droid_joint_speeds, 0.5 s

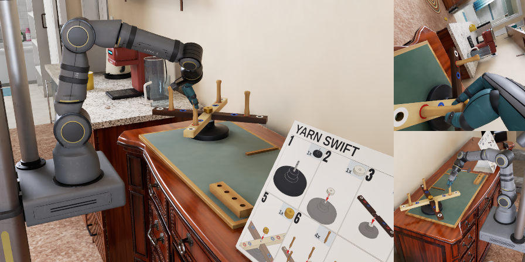R joints 10 2 -6 108 46 69 -127, 452 19 162, 34 2 -94, 4 100 3, 5, tips 13 24 105, 13 47 106, 5 38 53. Torso joints 592. Base. Camera -118 -1275 565, 38 86 -33, 91 -41 -2

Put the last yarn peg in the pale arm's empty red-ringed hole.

[0.00, 0.00, 0.00, 0.00, 0.00, 0.00, 0.00, 0.89, -0.001, -0.026, 0.004, -0.002, 0.026, 0.006, 0.000, 0.000, 0.000, 0.000, 0.000, 0.000, 0.000]
